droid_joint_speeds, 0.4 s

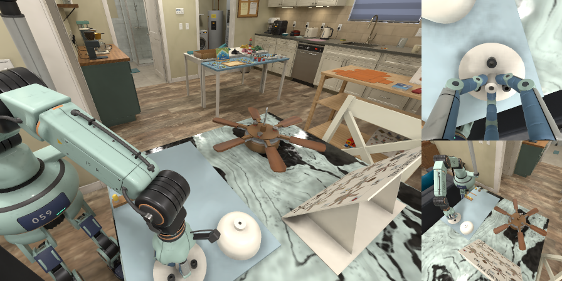R joints -12 49 63 -1 61 95, 619 131 49, 1 1 -100, 12 -99 -1, 17, tips 0 -17 146, 14 8 146, -14 8 146. Torso joints 282. Base. Camera 810 -2 574, -47 67 -57, 82 57 0

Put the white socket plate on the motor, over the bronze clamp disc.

[-0.11, -0.46, 0.29, -0.01, 0.16, -0.45, 0.99, 0.000, 0.010, -0.007, -0.011, -0.006, -0.007, 0.007, -0.004, -0.008, 0.000, 0.000, 0.000, 0.000]
